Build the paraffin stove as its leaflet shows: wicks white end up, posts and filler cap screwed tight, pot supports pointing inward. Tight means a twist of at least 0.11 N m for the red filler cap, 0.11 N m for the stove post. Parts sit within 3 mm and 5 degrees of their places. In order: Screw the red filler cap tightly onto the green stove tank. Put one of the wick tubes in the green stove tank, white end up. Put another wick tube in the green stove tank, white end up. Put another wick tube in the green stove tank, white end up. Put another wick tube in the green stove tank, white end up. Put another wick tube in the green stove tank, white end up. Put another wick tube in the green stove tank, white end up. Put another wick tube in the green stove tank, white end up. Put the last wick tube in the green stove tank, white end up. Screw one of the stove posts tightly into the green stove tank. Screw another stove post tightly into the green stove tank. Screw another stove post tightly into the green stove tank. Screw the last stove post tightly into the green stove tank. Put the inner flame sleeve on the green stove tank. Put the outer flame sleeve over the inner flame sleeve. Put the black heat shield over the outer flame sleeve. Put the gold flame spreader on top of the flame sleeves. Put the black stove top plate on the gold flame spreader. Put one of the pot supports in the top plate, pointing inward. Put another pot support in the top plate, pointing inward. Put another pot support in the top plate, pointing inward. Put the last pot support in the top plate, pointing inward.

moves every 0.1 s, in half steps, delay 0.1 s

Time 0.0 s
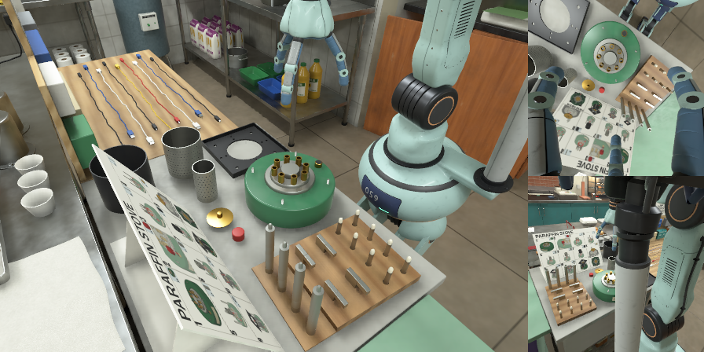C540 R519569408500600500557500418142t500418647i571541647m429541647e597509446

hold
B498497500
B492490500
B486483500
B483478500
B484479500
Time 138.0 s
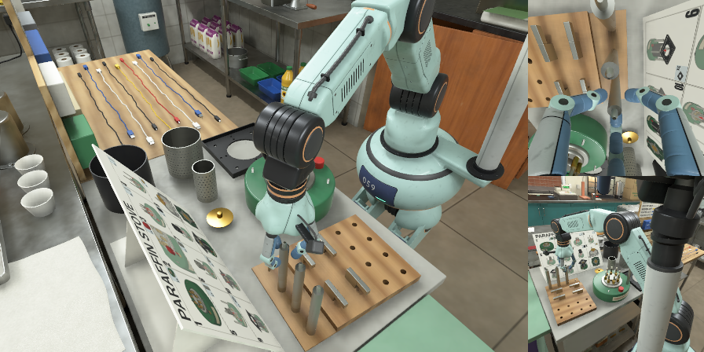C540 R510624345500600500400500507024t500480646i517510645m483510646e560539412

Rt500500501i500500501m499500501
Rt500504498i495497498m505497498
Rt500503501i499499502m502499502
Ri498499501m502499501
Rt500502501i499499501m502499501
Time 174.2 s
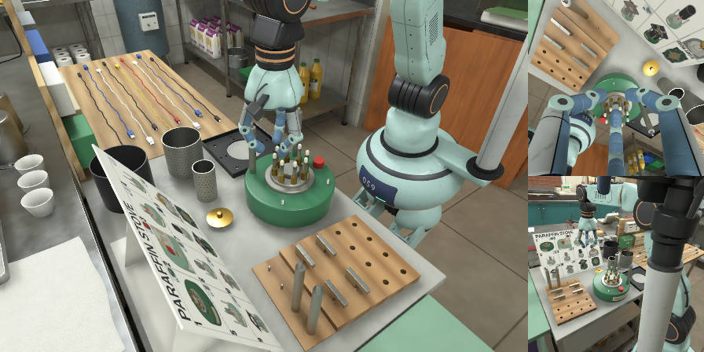C540 R506586373500600501428499569030t500477646i520511646m481511646e568522432

R532552384498428500500
R530556390498436500500
R527560398498444500500
R522560417498460500500
R514552447498482500500
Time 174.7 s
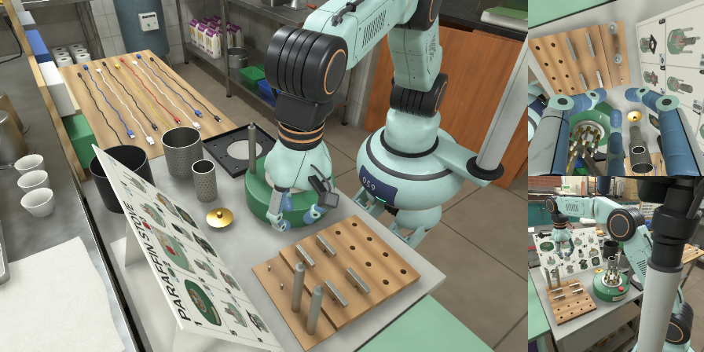C540 R514600342500600501401500512030t500477646i520511646m481511646e563536413

R508540472498494500500
R503528488
R500516496498500500500
hold
R500502500
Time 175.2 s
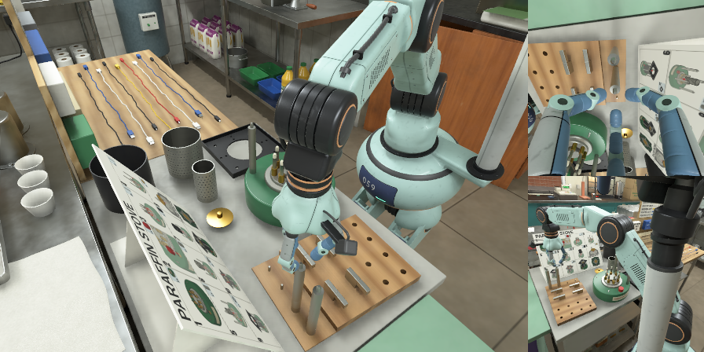C540 R516610335500600501400500503030t500477646i520511646m481511646e562541407

hold
hold
R502506500
R502518500
R502528500
R502532500
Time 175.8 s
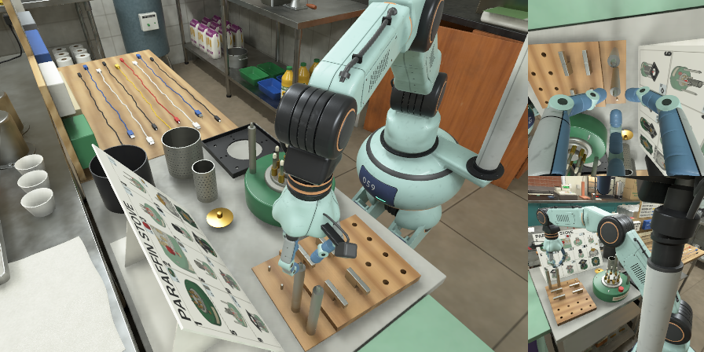C540 R516612335500600500400500503030t500477646i520511646m481511646e562541407

R500532502
R500530500
R500528500
R500524500t500501500i499500500m501500500
R500522502t500502499i497498499m503499499
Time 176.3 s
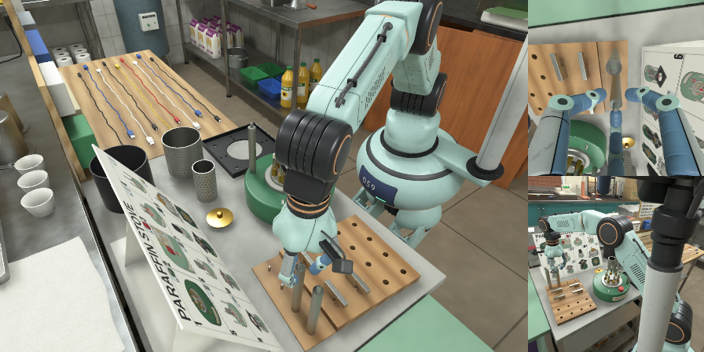C540 R516620334500600500400500503030t500477646i520511646m481511646e562542406

R500518500t500507497i491495496m509495496
R500512500t500503499i497498499m503498499
Rt500507498i492495496m508495496
Rt500496502i504502502m496502502
Rt500501500i497498499m503498499
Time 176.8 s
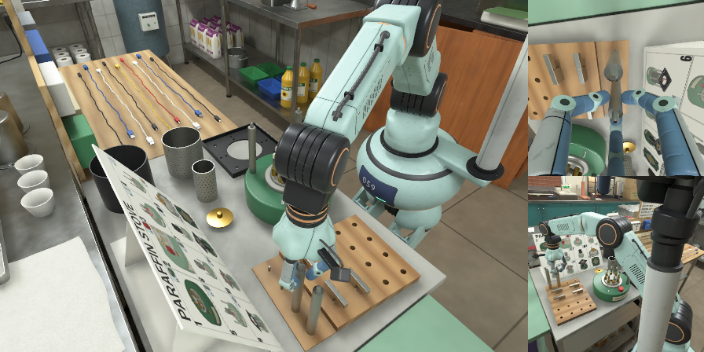C540 R516624335500600500400500503017t500482645i514508644m487508644e562543406

Rt500507497i490495495m509494495
Rt500513494i484491491m516491491
Ri487492493m513493493
Rm513493493
hold
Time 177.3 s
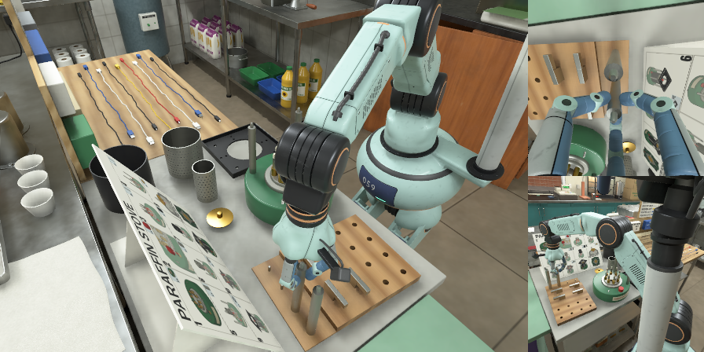C540 R516624335500600500400500503013t500484644i511507643m489506643e562543406

hold
R500494500
R500486500
R500476500
R500464502500498500500
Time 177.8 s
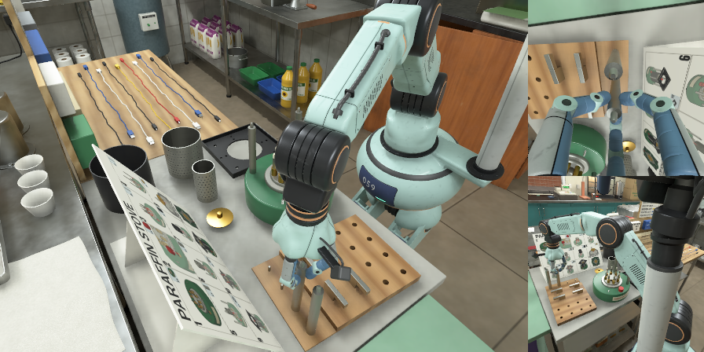C540 R516623335500600500400500503013t500483644i512506644m489506644e562542406

R505452516500482500500
R512442537500460500500
R518446555500434498500
R523458568500412498500
R523470568500402500500
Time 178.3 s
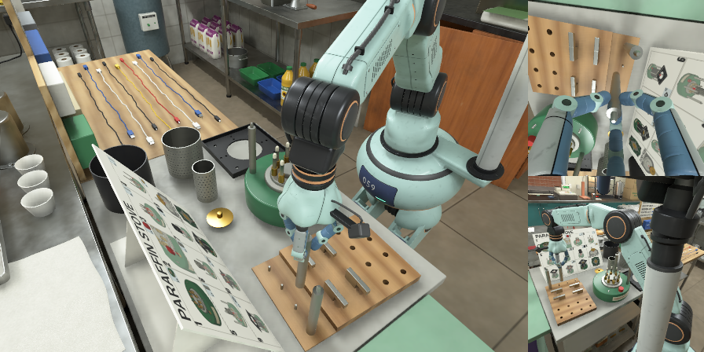C540 R519610344500600500406500466013t500483644i512506644m489506644e567531417

R521474568500398500500
R520478563500400498500
R520482559502400498500
R520484558502402500500
R520486558500402500500
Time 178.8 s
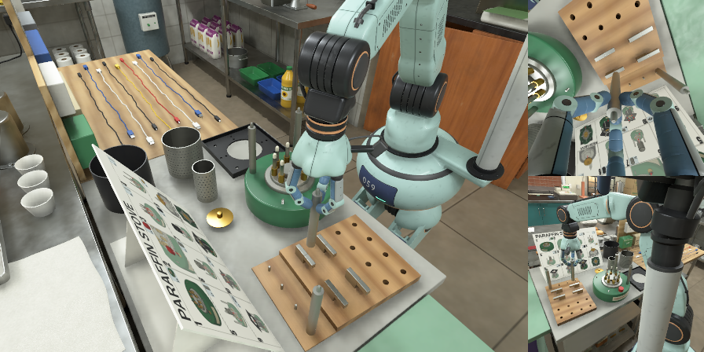C540 R524604360500600499463500407013t500483644i512506644m489506644e573522429

R518486557500400498500
R518486557502398498500
R518488555502402500500
R518488557500400500500
R520488561500400500500
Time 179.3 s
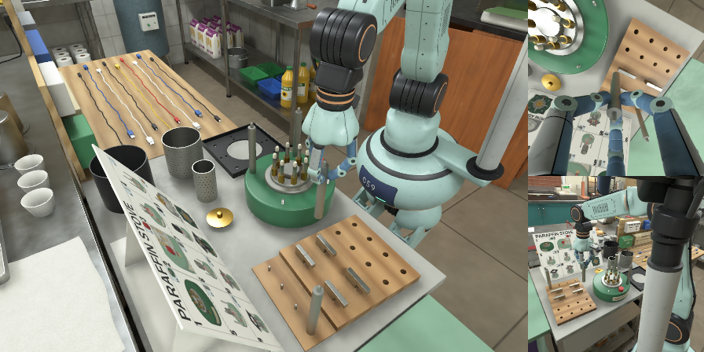C540 R530601375500600500552500415013t500483644i512506644m489506644e581515441

R520490561500400500500
R522492564500402500500
R521494568502402500500
R525496574502400500500
R525502576500406498500
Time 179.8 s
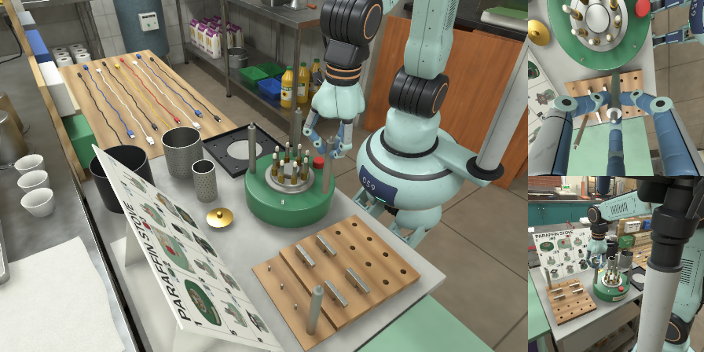C540 R536598394500600500600500500013t500483644i512506644m489506644e593510457

R523512568500430498500
R518522553502458500500
R510524531502480500500
R503520512
R500510502
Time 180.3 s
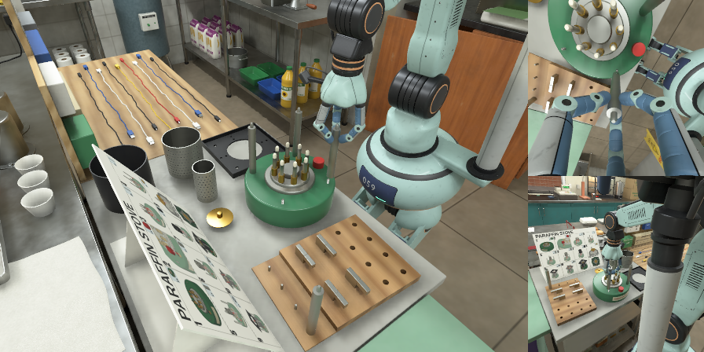C540 R541602408500600500589500545013t500483644i512506644m489506644e600509463

R500504502i488491492
hold
hold
hold
R498500500
R496502502
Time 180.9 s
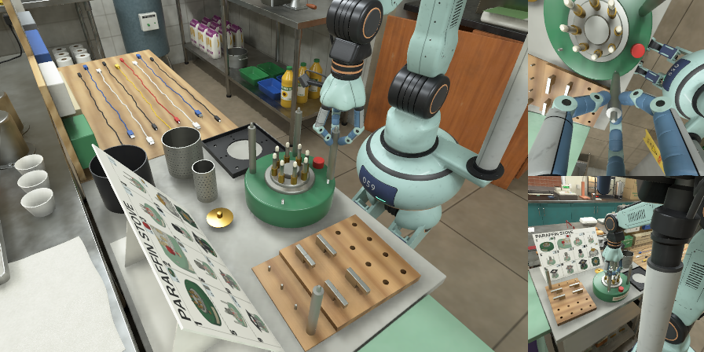C540 R540604409501600500589499545013t500483645i512506644m489506644e600509462

R496506502
R498508502
R500508500
R500508500
R500510500
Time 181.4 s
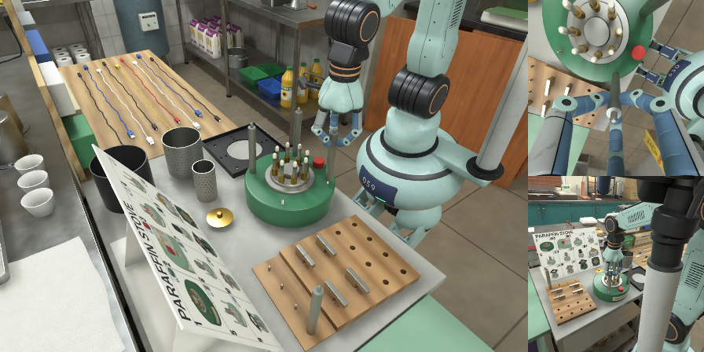C540 R540606409501600500589499545013t500483645i512506644m489506644e599509462

R500510500
R500508500
R500508500
R498500500
R498498500
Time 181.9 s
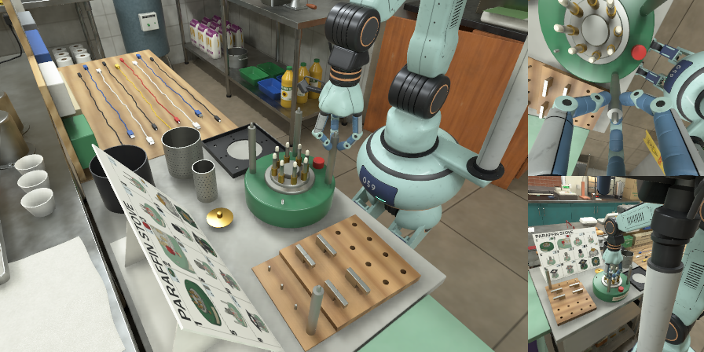C540 R540607409501600500589499545012t500484644i511507644m489507644e599509461

hold
hold
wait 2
R498500500500548502500
R498500498500598502500
R498500498500618500500t500509496m513491492
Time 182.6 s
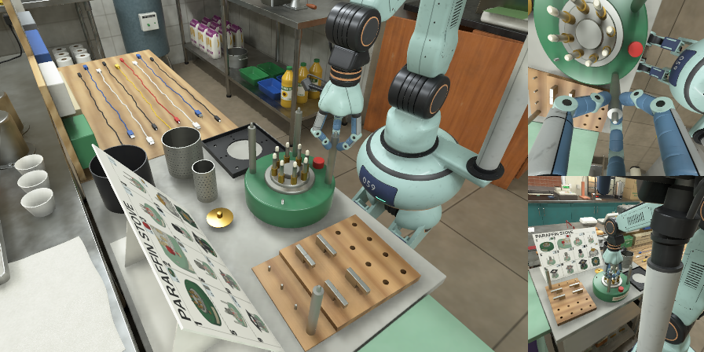C540 R540607409500600500597500522012t500484644i512507644m489507644e599509462

R498500498500620500500
R500500500502622500500
R500500500502622500500
R498500500500622500500
R498500502500622500500
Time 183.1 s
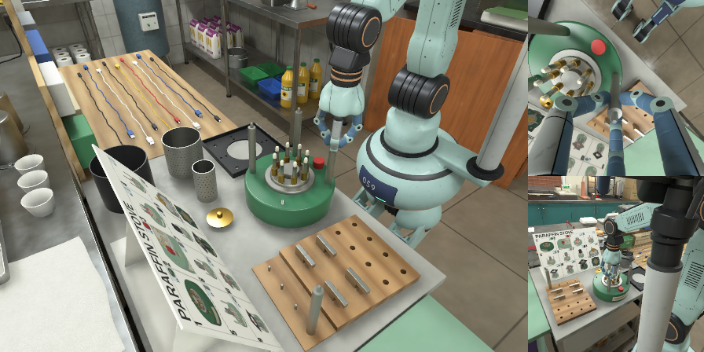C540 R540607408500600500562500422013t500484645i512506644m489507644e599509462

R498500502500620500500
R498500502500620500500
R500500502500618500500
R500500502500620500500
R500500502500620500500
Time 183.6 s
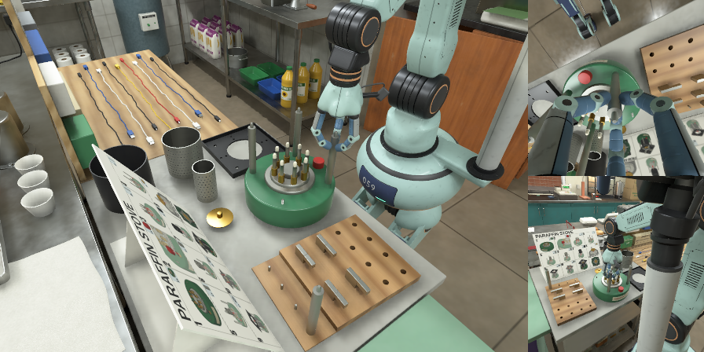C540 R540607408499600500457500410013t500484645i512506644m489507644e599509462

R500500504500620500500i487492492m512491492
R500500504500618500500
R500500504500620500500
R502500502500618500500
R502500502500620500500
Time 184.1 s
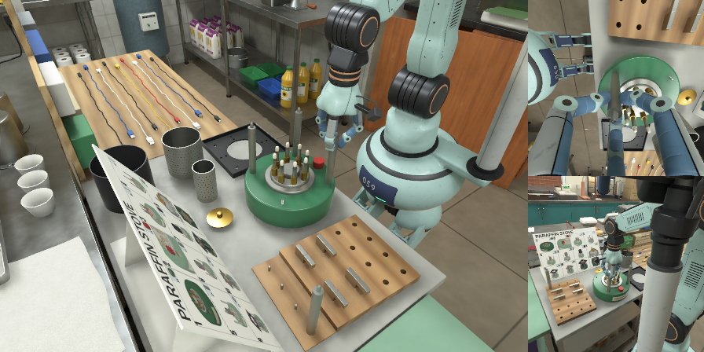C540 R539607409500600500400500500012t500484645i512506644m489506644e599509462

R502500502500618500500
R502500502500618500500
R502500502500618500500
R502500502500620500500
R502500500502620500500
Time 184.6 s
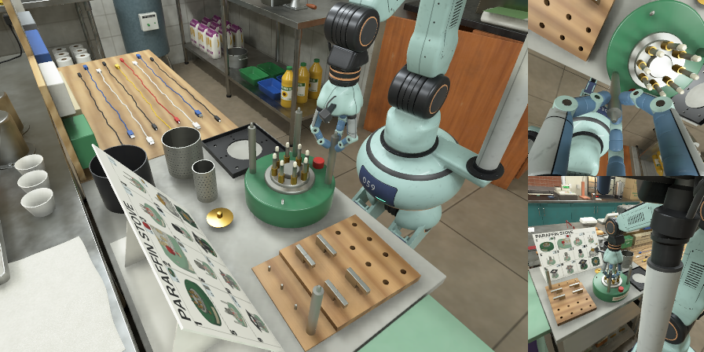C540 R540607409500600500456500590013t500483645i512506644m489506644e599509462

R502500500502622500500
R502500500502618500500
R502500500500612502500
R500500500500570502500
R500500500500526500500
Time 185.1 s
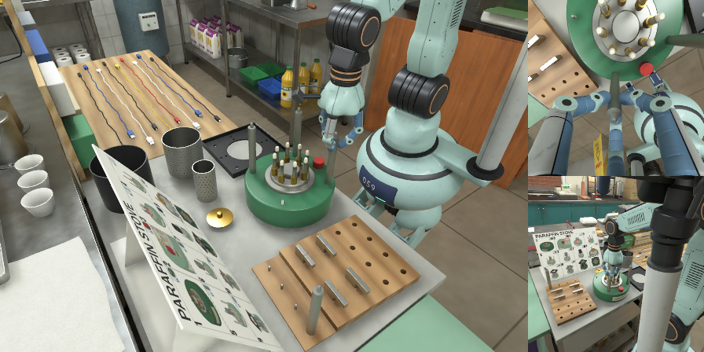C540 R540607409500600500556500583013t500483645i512506644m489506644e599509462

hold
hold
R500498500t500508497i490495495m509494495
R500498500500490500500t500503499i497498499m503498499
R498498498500450500500t500499500i501500500m499500500
R498498498500406500500t500497500i502501500m498501500
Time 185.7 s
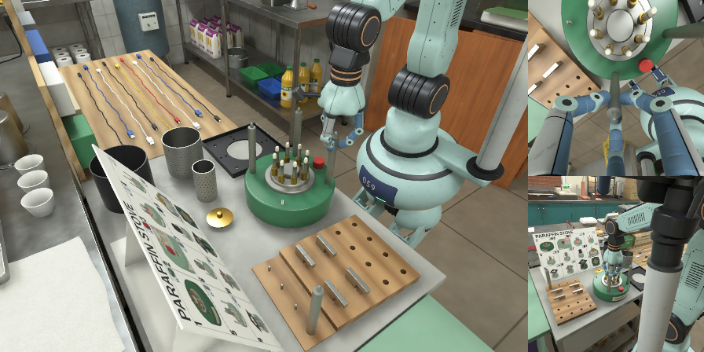C540 R540607409500600500558500581013t500483645i512506644m488506644e600509462

R498500498500384500500
R498500498500380500500
R500500500500380500500t500501499
R500500500500380500500t500501500i500499499
R500500500498382498500
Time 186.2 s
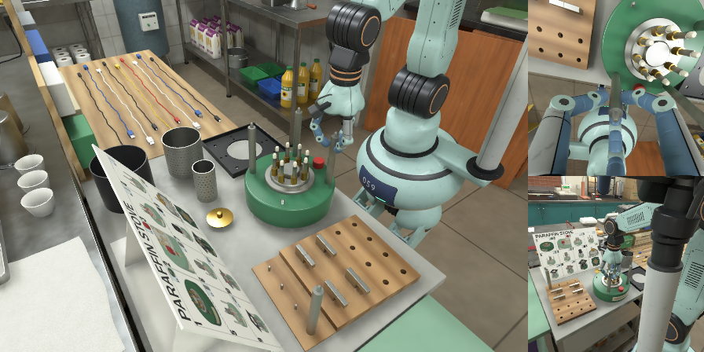C540 R540607409500600500452500588018t500481645i514508645m486507644e599509462

R500500500498380498500
R500502500500378500500
R500500500500380500500
R500500500500380500500
R500500500500380500500
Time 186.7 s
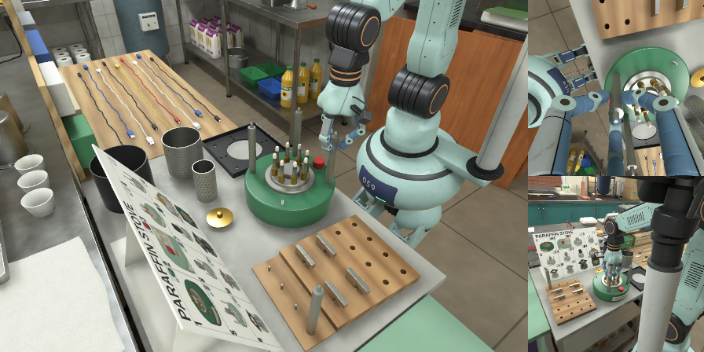C540 R540607409500600500400500506018t500481645i515508644m486507644e599509462

R500500500500380500500
R500500500500382498500
R500500500500380498500
R500500500498382500500
R500500500498382500500
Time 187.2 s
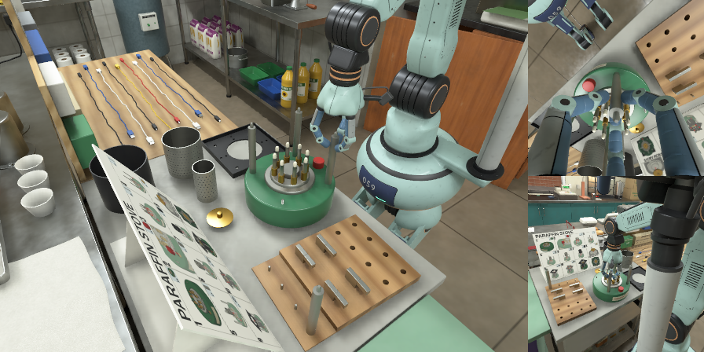C540 R540607409500600500461500408018t500481645i515508644m486507644e599509462

R502500500500380500500m501500499
R500500500500378500500
R500500500500382500500
R500500500500378500500m501501499
R500500500500388500500t500502501i504504502m496504502
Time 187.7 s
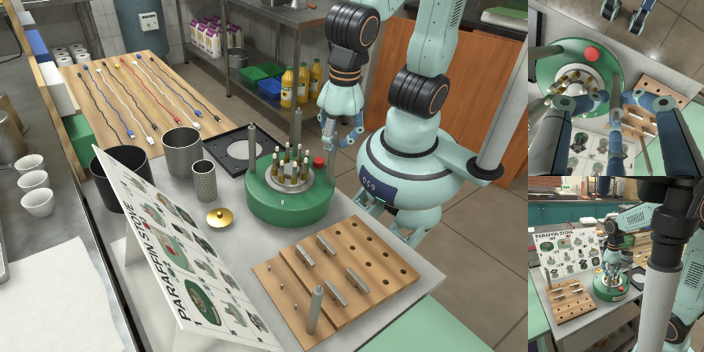C540 R540607409500600500558500418018t500481645i515507644m486507644e599509462

R500500500500430500500i505504503
Rt500503501m496503502
Rt500504500
R500500500500500500500t500504500m498501501
Rt500501500i499499500m499500501
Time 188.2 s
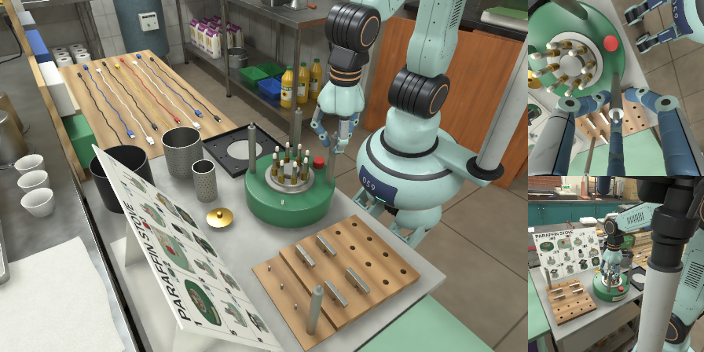C540 R540607409500600500591500459024t500485647i519511647m481511646e599509462

Rt500503499i495497498m504497499
Rt500506497i490494496m509494496
Rt500510494i487493493m513492493
Rt500509495
R502500500500508500500t500510496i491495496m509495496
R502500500500550500500t500510496
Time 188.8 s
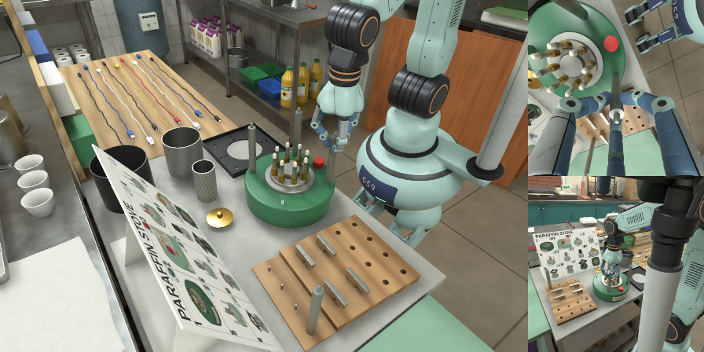C540 R540607409500600500591500459013t500486645i513507644m487508644e599509462

R502500500500594500500
R502500500500616500500
R500500500500620500500
R500500498500620500500
R500500498502620500500
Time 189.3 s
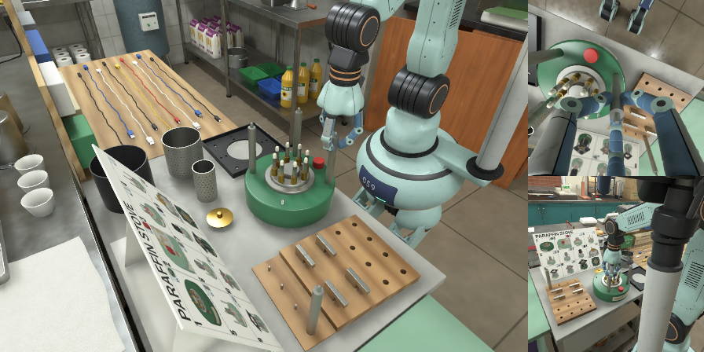C540 R540607409500600500534500406013t500487646i513507645m487508644e599509462

R500500498502620500500
R500502498500622500500
R500502500500622500500
R498500500500618500500
R498500500500618500500i491495495m507494496
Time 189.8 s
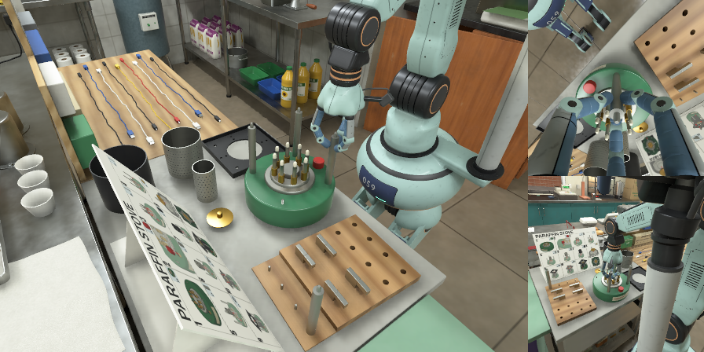C540 R540607409500600500422500437013t500487646i513507645m487508644e599509462

R498502500500620502500
R498502500502620500500
R498500500502622500500
R498502500500620500500
R500502502500618502500
